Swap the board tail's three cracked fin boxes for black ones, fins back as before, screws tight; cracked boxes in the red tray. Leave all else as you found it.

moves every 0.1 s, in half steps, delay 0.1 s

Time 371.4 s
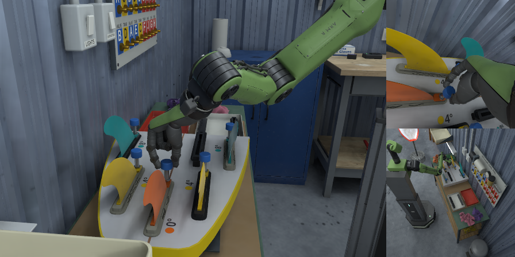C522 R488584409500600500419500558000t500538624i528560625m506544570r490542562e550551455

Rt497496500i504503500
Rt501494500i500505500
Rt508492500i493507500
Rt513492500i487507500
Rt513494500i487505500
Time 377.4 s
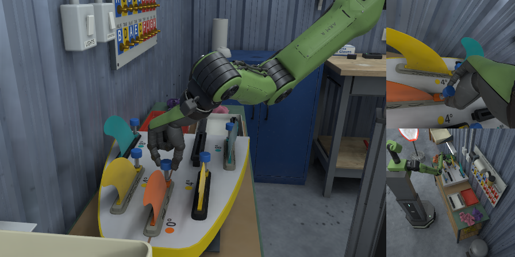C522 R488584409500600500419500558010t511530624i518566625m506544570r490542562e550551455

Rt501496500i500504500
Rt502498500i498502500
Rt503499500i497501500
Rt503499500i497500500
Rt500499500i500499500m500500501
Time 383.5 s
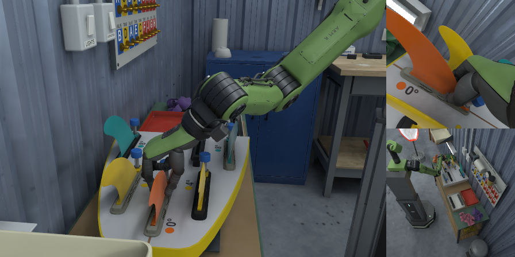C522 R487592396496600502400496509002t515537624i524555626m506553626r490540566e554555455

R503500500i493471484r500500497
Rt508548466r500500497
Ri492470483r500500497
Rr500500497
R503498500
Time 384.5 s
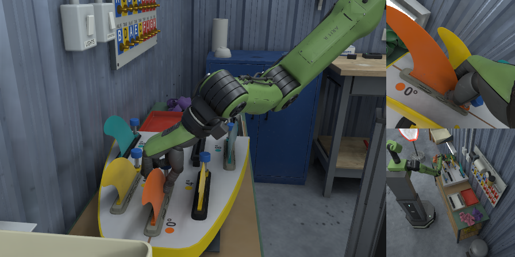C522 R487589396496600503401496509000t515540624i524555626m506553625r490541557e553555455

R501496498
hold
hold
R501486498
R501472498502500501500
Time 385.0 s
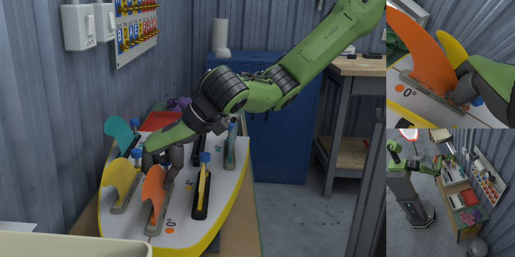C522 R487589396496600503401496509000t515540624i524555626m506553625r490542556e553555455

R501464498
R503466500502502501500
R505460496502500501500
R513452490
R526442480499494502500
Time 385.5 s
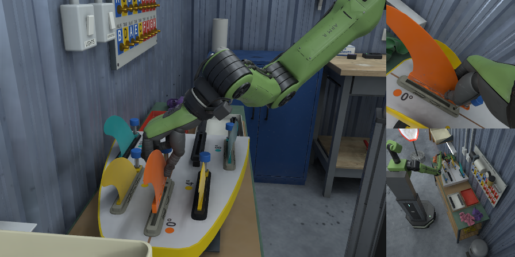C522 R487580395495600504401494510000t515540624i524555626m506553625r490542556e551553454

R539438469499488502500
R552436462497482500500
R561440461497480500500
R561448466498480499500
R558458471498480499500
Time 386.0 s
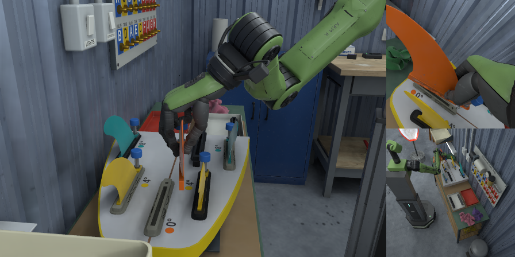C522 R498564387493600502400493498000t515540624i524555626m506553625r490542556e551552449

R550470478498482499500
R538482484501486498500
R522492492501492498500
R508496496
hold
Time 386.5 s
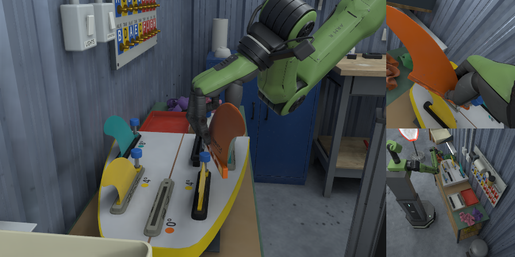C522 R510557383493600501402494484000t515540624i524555626m506553625r490542556e554554444

hold
R501500498
hold
R501500498
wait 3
R501500498
B500500499
B500500498
Rt508546468i492469482m498476483r500501499 B500500497
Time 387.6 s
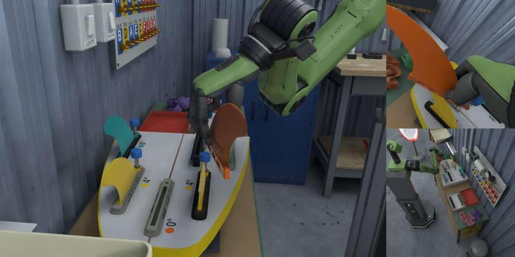C522 R510557382494600500402494484000t515540624i524555626m506553625r490542556e554554444

B500500496
B500500496
B500500495
B500500495
B500500494
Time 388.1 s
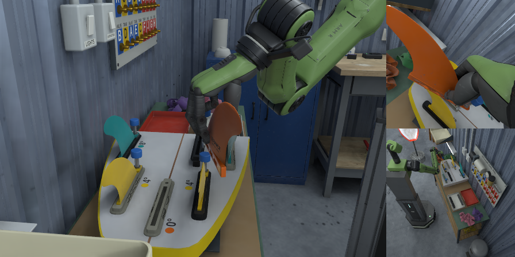C522 R509557385494600501401494485000t515540624i524555626m506553625r490543555e554554445

B500500494
B500500493
B500500492
B500500492
B500500492
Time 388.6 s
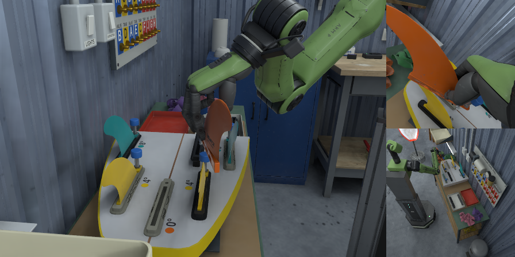C522 R507557388494600501401494488000t515540624i524555626m506553625r490543555e554554448

B500500492
B500500491
B500500491
B500500491
B500500491
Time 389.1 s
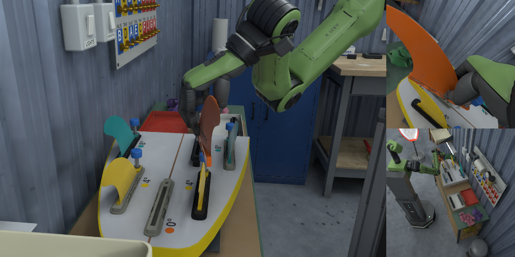C522 R505557393494600501401494490000t515540624i524555626m506553625r490543555e554554451

B500500491
B500500491
B500500492
B500500492
B500500492
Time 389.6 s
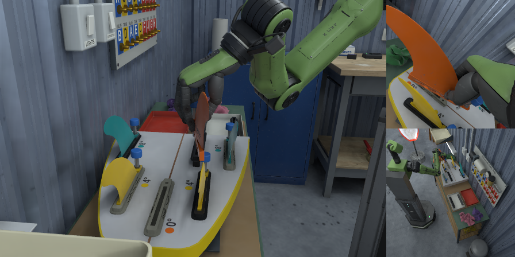C522 R503557398494600501400494494000t515540624i524555626m506553625r490543555e554554454

B500500492
B500500492
B500500492
B500500493
B500500494
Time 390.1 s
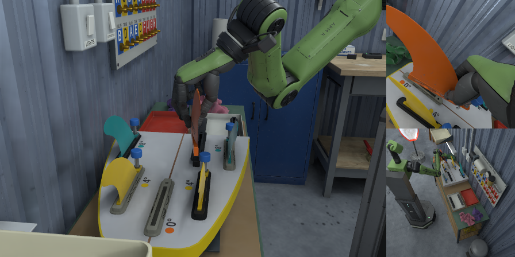C522 R502557402494600501400494497000t515540624i524555626m506553625r490543555e554554458

B500500494
Rt507546469i492469482 B500500495
B500500495
B500500496
B500500497
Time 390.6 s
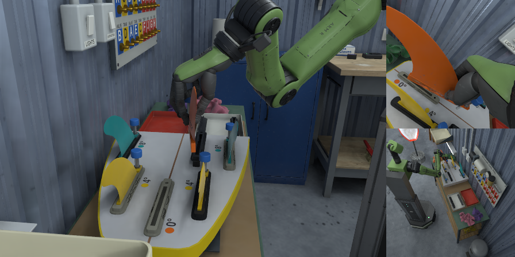C522 R501557406494600501400494499000t515539624i524554626m506553625r490543555e554554460

B500500498
hold
B500500499
hold
hold
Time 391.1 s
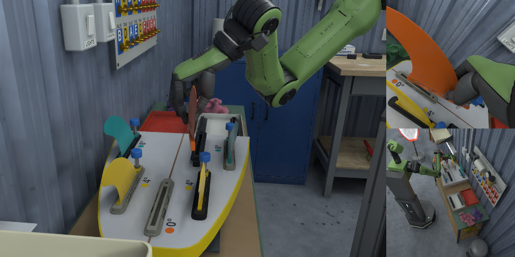C522 R500557407494600501400494500000t515539624i524554626m506553625r490543555e554554461

B500500499
B500500498
B500500497
B500500496
B500500496
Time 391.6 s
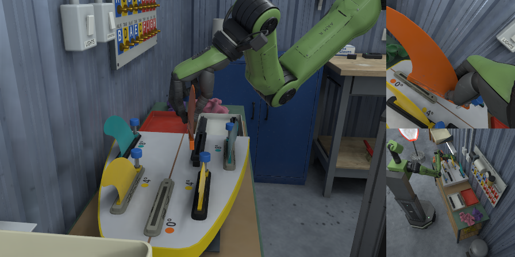C522 R500557408494600501400494500000t515539624i524554626m506553625r490543555e554554461

B500500495
B500500494
B500500494
B500500494
B500500493
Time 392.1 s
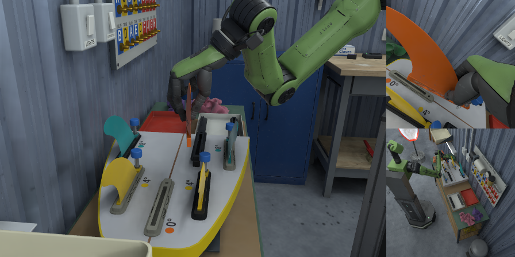C522 R499557411494600502400494502000t515539624i524554626m506553625r490543555e554554463

B500500492
B500500492
B500500492
B500500492
B500500491
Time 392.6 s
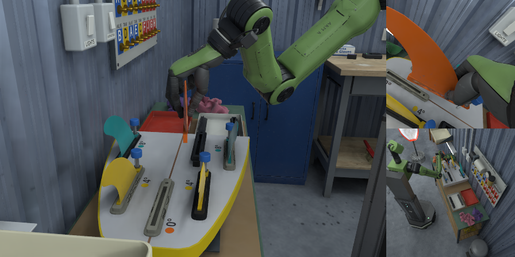C522 R498557416494600502400494505000t515539624i524554626m506553625r490543555e554554466

B500500491
B500500491
B500500491
B500500491
B500500491
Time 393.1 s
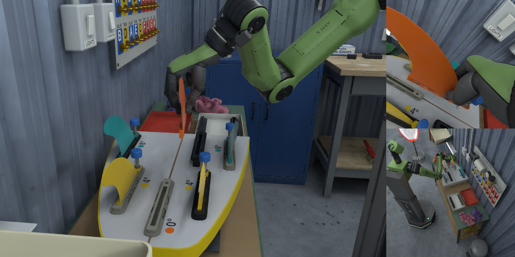C522 R497557421494600502401494509000t515539624i524554626m506553625r490543555e555554469

B500500491
B500500492
B500500492
B500500492
B500500492
